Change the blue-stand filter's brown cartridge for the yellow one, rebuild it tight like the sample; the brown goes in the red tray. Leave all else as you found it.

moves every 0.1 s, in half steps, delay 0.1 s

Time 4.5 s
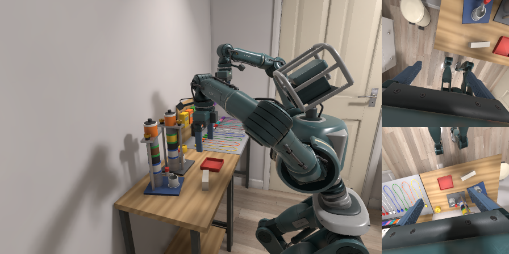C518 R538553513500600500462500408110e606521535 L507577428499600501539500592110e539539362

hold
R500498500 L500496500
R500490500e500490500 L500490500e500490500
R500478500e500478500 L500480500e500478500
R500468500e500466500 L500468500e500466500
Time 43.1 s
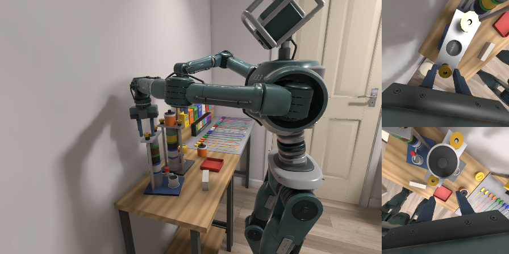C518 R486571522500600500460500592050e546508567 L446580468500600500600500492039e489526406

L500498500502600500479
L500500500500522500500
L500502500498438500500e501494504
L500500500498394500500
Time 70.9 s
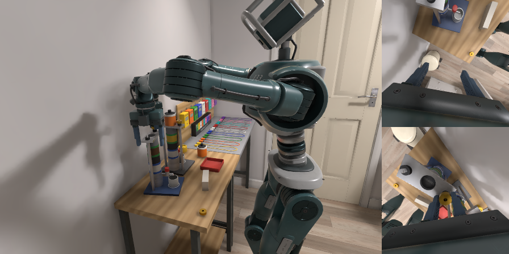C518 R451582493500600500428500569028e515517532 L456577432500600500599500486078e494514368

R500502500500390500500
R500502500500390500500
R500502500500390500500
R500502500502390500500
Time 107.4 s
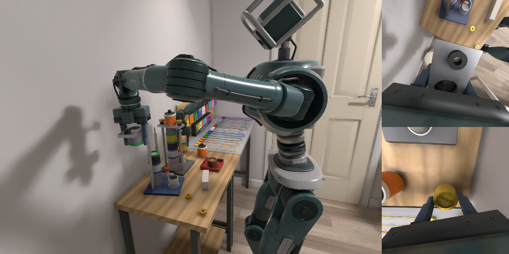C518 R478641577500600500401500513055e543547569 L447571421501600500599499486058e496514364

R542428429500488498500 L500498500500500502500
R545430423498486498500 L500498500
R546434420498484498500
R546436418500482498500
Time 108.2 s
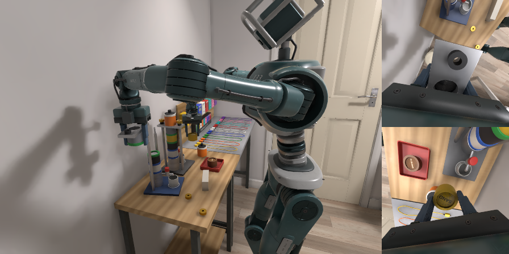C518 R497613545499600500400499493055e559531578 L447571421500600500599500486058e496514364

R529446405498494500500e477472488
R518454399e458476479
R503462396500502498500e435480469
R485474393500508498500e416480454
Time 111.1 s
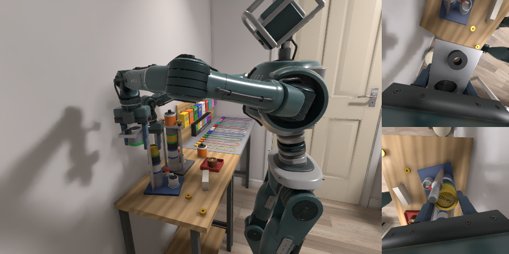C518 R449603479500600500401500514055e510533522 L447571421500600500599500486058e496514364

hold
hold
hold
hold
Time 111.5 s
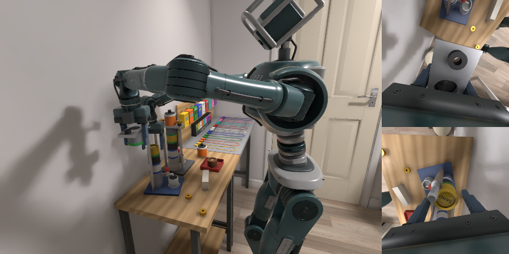C518 R449603479500600500401500514078e510533522 L447571421500600500599500486058e496514364

R500498500
R500486500
R502472500500498500472
R506450501500492500500
R513434504500484500500
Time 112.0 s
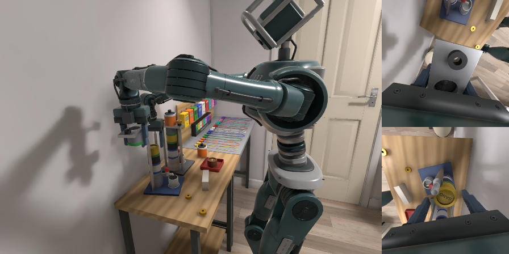C518 R450599479500600500401500512073e510532523 L447571421500600500599500486058e496514364

R531444504500480500500
R554470506500476498500 L500498502
R576502504500472498500 L501498508
R589526498500468500500e522492555 L501498518
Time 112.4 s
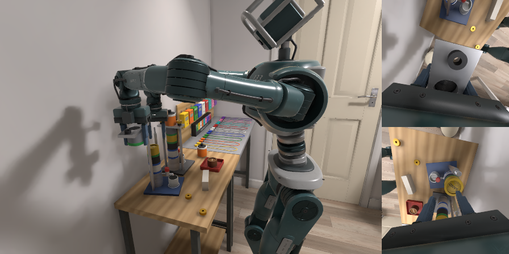C518 R458589481500600500400500496050e512525530 L447571421500600500599500486058e496514364

R591540475500466500500 L501498536
R584540450500466498500 L501498553
R573538430502466498500 L501498571
R562538418502466500500 L502498587e481496575
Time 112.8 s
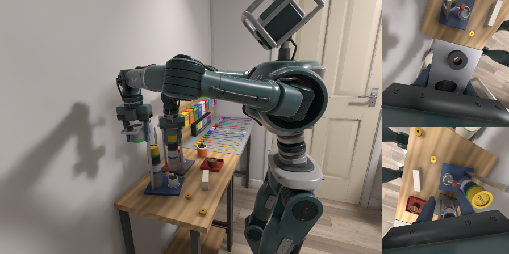C518 R476597474500600500404500472050e515525537 L447571430500600500599500486058e494514369

R550550420500466500500 L502498601e482494591
R538568430500466498500 L502498609e487498598
R527588448500464498500 L502500611e492504603
R520600464500464500500 L500500610
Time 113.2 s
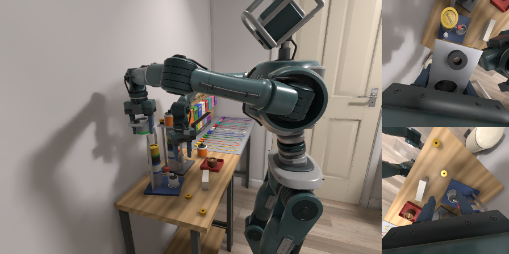C518 R486609458500600501414500449050e511530527 L448570452500600500599500486058e491513387

R512606477498466500500 L501504606
R507606484498466500500 L502508601500500500500
R504598491500468500500 L501516583
R503588495500472500500 L502522565
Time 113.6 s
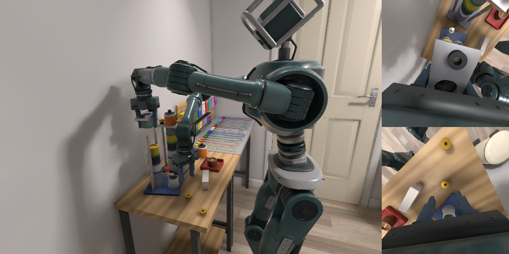C518 R489632453500600500430500429050e510543519 L448572474500600500599499486058e492517410

R502564498500480502500 L501530536
R500538500500488502500 L499538518
R500516500500494500500 L499546504
R500506500 L500548500e498518498
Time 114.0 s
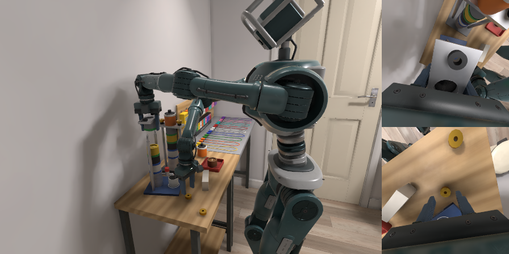C518 R489644453500600500440500420050e511552515 L448579481500600500599500486058e494523422

R500502500 L502538500e498512498
L500522500e498510502
L500510500e500504500
hold
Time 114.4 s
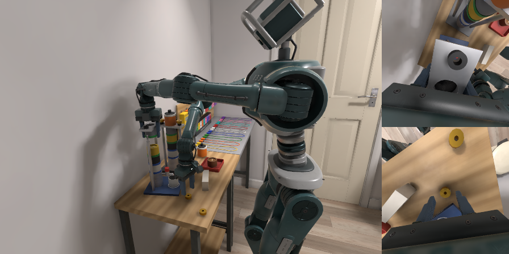C518 R489644453500600500440500420050e511553515 L448587481500600500599500486058e494527422

hold
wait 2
R500508500 L502504498
R500518500 L502512498
R500530500 L502520498
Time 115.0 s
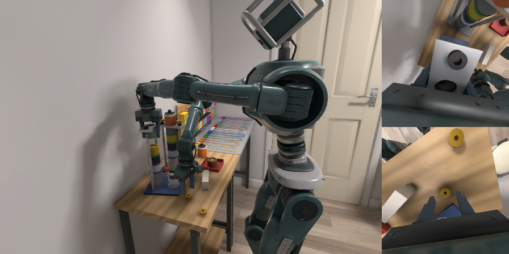C518 R489645453500600500440500420050e511553515 L448587481500600500599500486058e494527422

R500536500 L500522500
R500534500 L500520500
R500524500500498500468 L500516500
L500514500
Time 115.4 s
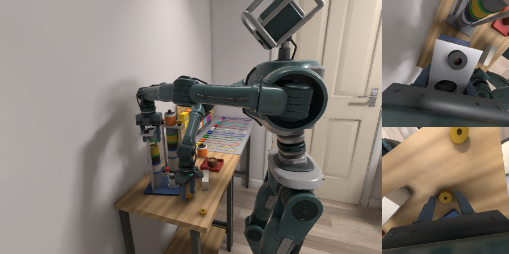C518 R489651453500600500440500420050e512557513 L448592481500600500599500486058e493529421

L500516500
R500500500 L502516500
L502514500
L500514500
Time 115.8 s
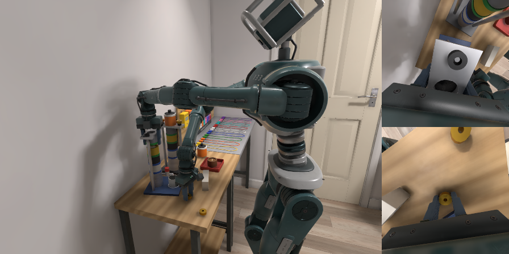C518 R489653453500600500441500419028e512558513 L448596481500600500599500486058e493531422

L500516500
L500516500
R500498500 L500512500
R500488500 L500506500
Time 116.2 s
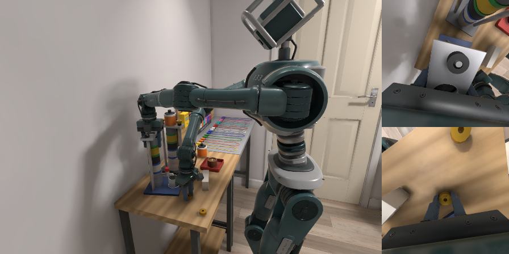C518 R489653453500600500441500419028e512558513 L448599481500600500599500486058e493533422

R500472502500496500500
R506448511500488500500
R513428524500480500500
R519416537500474500500
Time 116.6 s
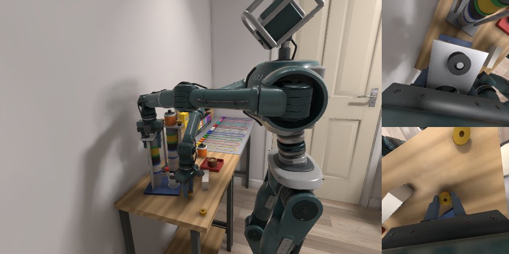C518 R490647454500600500444500417028e511554516 L448599481500600500599500486058e493534422

R523410547500470498500e501424561
R526408552500468498500e508422564
R525410557500468498500e516430568
R521412559502468498500
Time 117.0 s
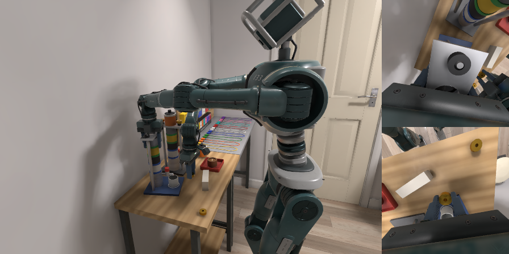C518 R494628463499600500463499407028e512539528 L448600481500600500599500486058e493534422

R513410561502468500500
R505410562500468500500
R497410564500468498500
R489412563502468498500
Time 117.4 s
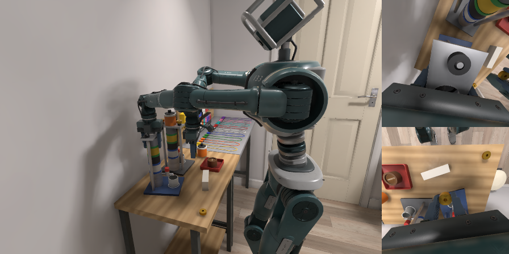C518 R497609476499600500485500401028e518526543 L448599481500600500599500486058e493534422

R485414562502468498500
R481416562500468500500
R475414565500468500500
R469416567500468500500e541468533
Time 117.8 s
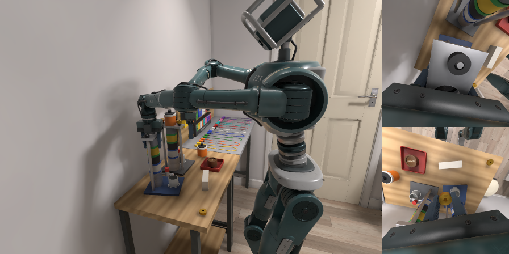C518 R494591489500600500509500400028e528518555 L448599481500600500599500486058e493534422

R469420563502470498500
R468426559502472500500
R471436552500474500500
R479450538500480500500
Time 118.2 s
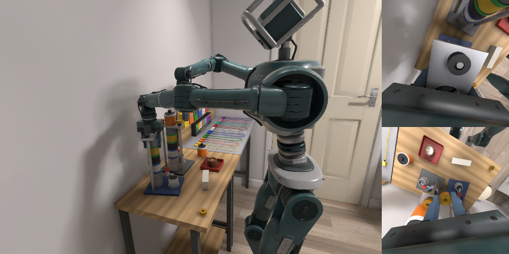C518 R488574503500600500530500405028e536512561 L448600481500600500599500486058e493534422

R486470523502488500500
R494488509
R496496503500498500500
hold
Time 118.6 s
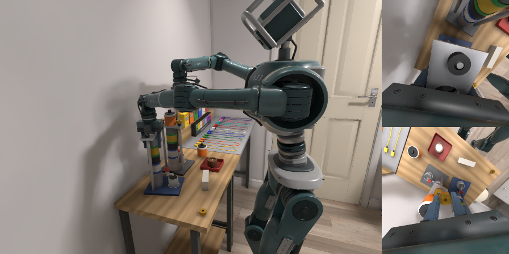C518 R484566508500600500540500408028e537511562 L448599481500600500599500486058e493534422

hold
L500500500
L500494500
L500484500
L500476500
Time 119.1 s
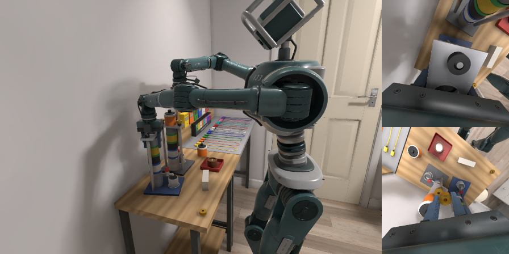C518 R484567508500600500540500408028e538511562 L448599481500600500599500486058e493534422

L500480500
L500486500
hold
hold
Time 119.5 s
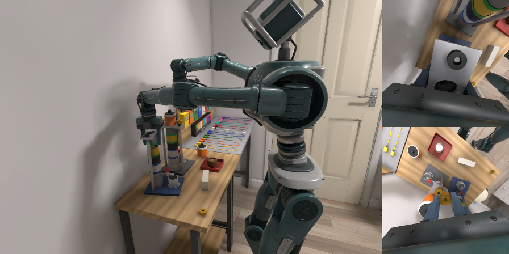C518 R484566508500600500540500408028e538511562 L448595481500600500599500486058e493532421

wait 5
L500500500
L500502502500502500500
L500504502
L502506500
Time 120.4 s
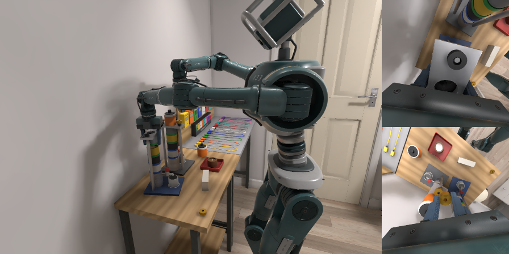C518 R484566508500600500540500408028e538511562 L448596481500600500599500485058e493532422

L502508500
L500508500
L500506500
L500506500
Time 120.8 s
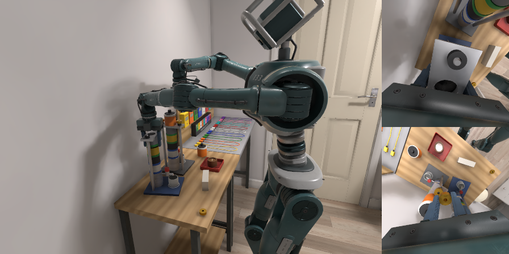C518 R484566508500600500540500408028e538511562 L448598481500600500599500486058e493533422

L500506498
L500506498
L500506500
L500504500
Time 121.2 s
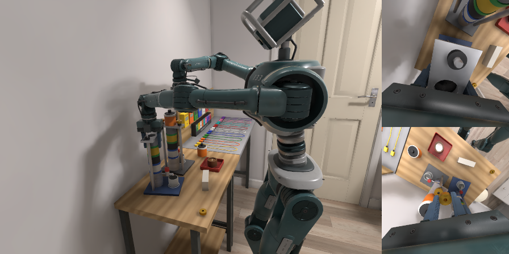C518 R484566508500600500540500408028e538511562 L448599481500600500599500486058e493534422

L500504500
hold
hold
L500506500500500500520
hold
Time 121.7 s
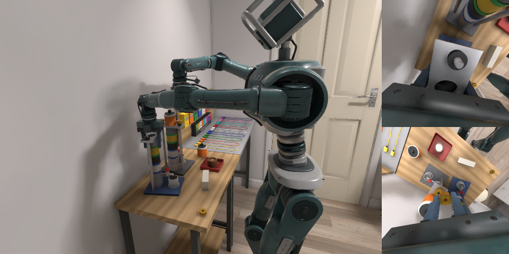C518 R484566508500600500540500408028e538511562 L448600481500600500599500486059e493534422

hold
hold
hold
hold
L500492500
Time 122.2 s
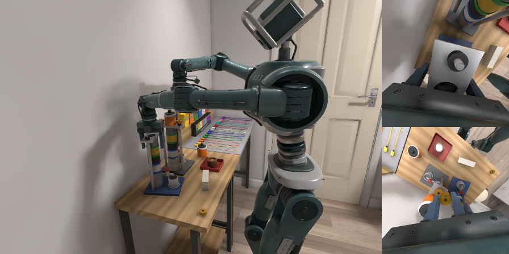C518 R484566508500600500540500408028e538511562 L448600481500600500599500485078e493535422

Re500500500 L500480500e500482498
L500456500e500468498
L500428500
L500410500500494500472
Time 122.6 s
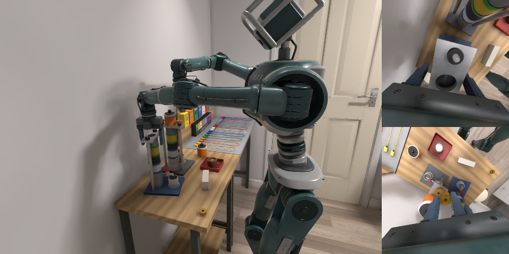C518 R484566508500600500540500408028e538511562 L448594481500600500599500486078e493531422

L502404498500482500500
L511412492500472500500
L523422484500466500500e497444464
L540450472500464500500e494448442
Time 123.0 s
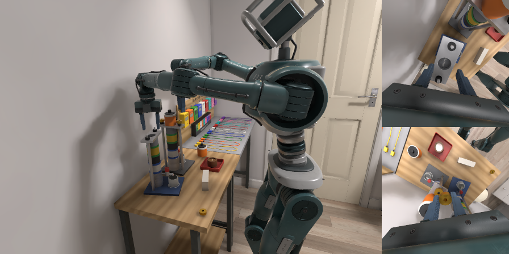C518 R484567508500600500540500408028e537511562 L450575480500600500600500500050e493521419

L554484460500464500500e488462425
L563518454500464498500e489478419
L565538454500460498500e493484426
R499502494 L563550456500460498500
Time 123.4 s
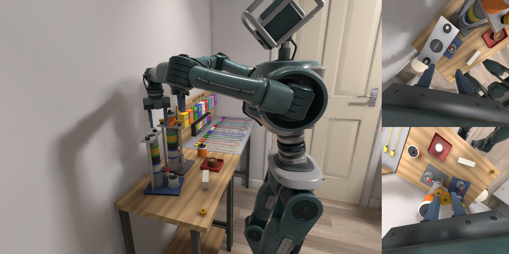C518 R484566508500600500540500408028e538511562 L461573471499600500596501527050e492513405

R495504485 L560556459500460498500
R484508470 L555558457500460498500
R467514455 L553560458500460498500
R444516449e450498446 L549560458500462500500
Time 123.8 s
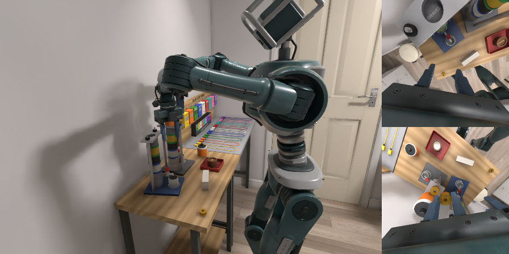C518 R482568504500600500540500408028e535511560 L473585463500600500584500554050e491512393

R423516455 L547564459500462500500
R406514466500500502500 L547566457500460498500e500510476
R400514476 L545566457498460498500
R408520484 L541566458498460500500
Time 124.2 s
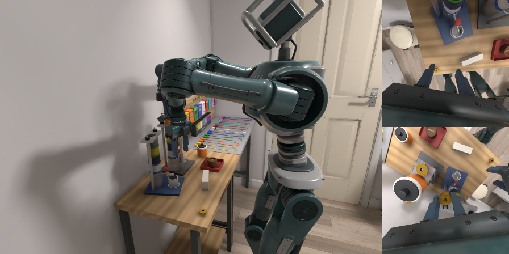C518 R465571495501600500540500408028e523512547 L483599454500600500566500575050e490515385

R425532489 L539568458500460500500
R448538493 L537568459500460498500
R475534496 L535568459500460498500
R492524501 L533570459500462500500
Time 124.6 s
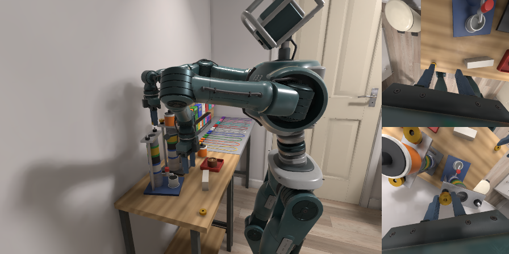C518 R451578493500600500540500408028e515518534 L491613445500600500541500591050e490519381

R500516502 L531572458500462500500e499554470
R500512500 L527572457500460500500e503572459
R500510500e500504502 L525572457500460500500e508580454
R500508500e500500498 L523570459500462500500e514578455
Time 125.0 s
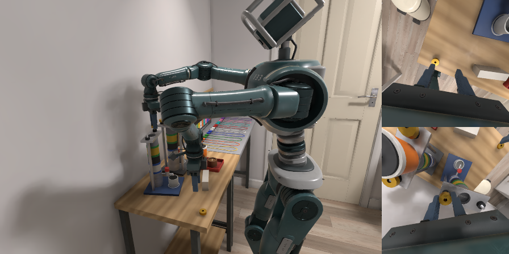C518 R451581493500600500540500408028e514520534 L497629436500600500514500599050e490530375

L518566464500466500500e519574458
L513554471500472500500
L509534480500480500500
L504518489500490500500
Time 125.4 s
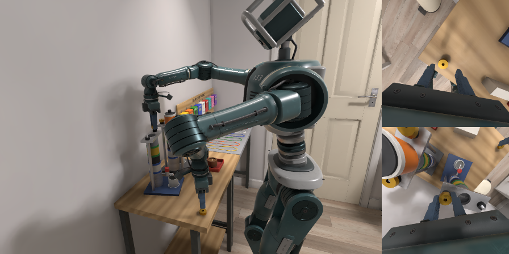C518 R451582493500600500540500408028e515520533 L501642428500600500491500600050e493545366

L503508495500496500500
L502504498
hold
hold
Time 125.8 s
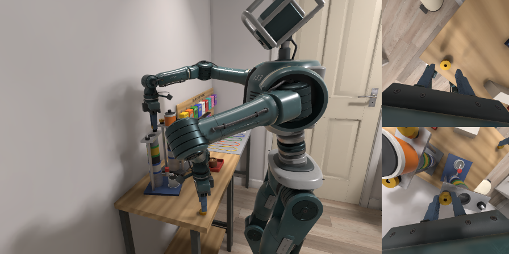C518 R451582493500600500540500408028e514520533 L502644427500600500488500599050e494547365

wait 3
R500504500500542500500 L498508500
R500504500500586500500 L498516500
R500504500500608500500 L500530500
R500504500498610500500 L502538500
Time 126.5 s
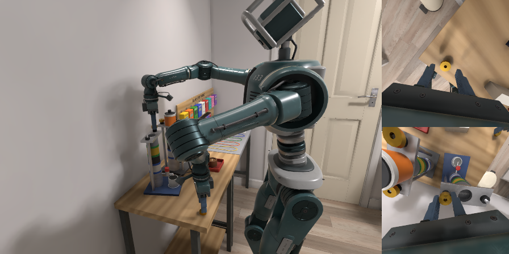C518 R451582493500600500512500401028e514519533 L501645427500600500488500599050e494548366

R500504500498610500500 L502534500
R500502500498608500500 L500522502500500500468
R500502500500608500500e501486494 L498512500
R500502500500610502500 L500504500
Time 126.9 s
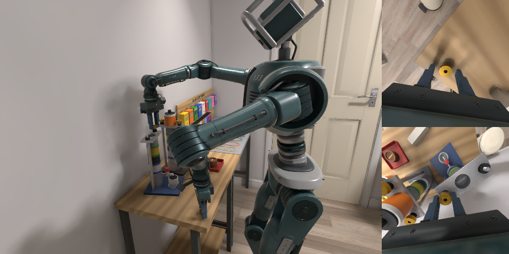C518 R451582493500600500438500421028e515518533 L501652427500600500488500599050e494553367

R500502500500608502500
R500502500498610500500
R500502500498608500500
R500502500500608502500
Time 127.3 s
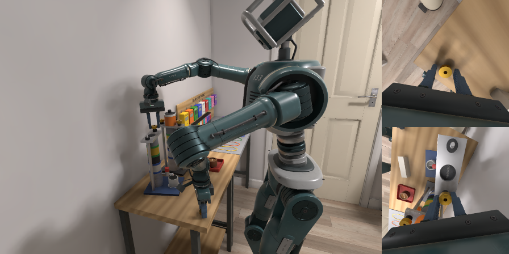C518 R451582493500600500401500489028e515516532 L501652427500600500488500599036e494553367

R500502500500608502500e501484494
R500502500500608500500
R500502500500608500500 L500490500500498500500
R500502500500600502500 L498476500500496500500
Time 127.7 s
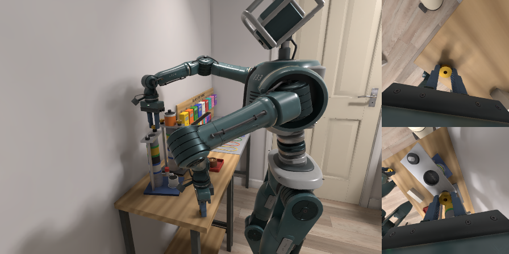C518 R451582493500600500422500563028e515513531 L501652427500600500488500599027e494553367

R500502500500564502500 L494454503500486500500e496470491
R500502500500526500500 L491436506500476500500
L487420506500470500500
L483414507498466500500
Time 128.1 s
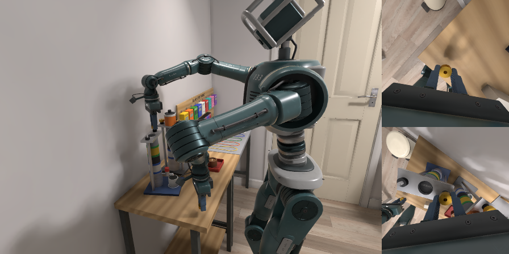C518 R451582493500600500460500592028e515512530 L500643428500600500478500598027e494548365

L481410509498464500500e498452490
L480410512500464500500
L480410512500464500500
L479412510500464498500
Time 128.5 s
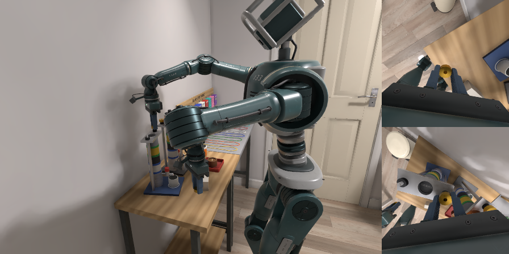C518 R451582493500600500460500592028e515512530 L497624430500600500454500589027e494538362

L479412510498464498500
L478412512498464500500e502454498
L478412512500464500500e503452504
L478412512500464500500e504452501
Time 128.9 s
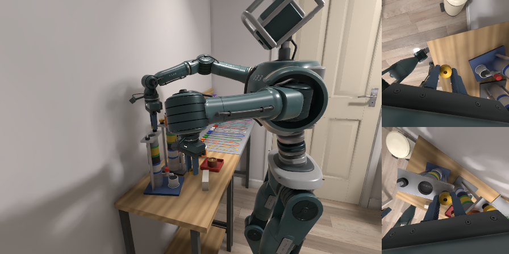C518 R451582493500600500460500592028e515512530 L493605432500600500432500573027e495529360

L477412510500464500500e505456505
L478412512498464500500
L478412512498464500500
L480414512500464500500
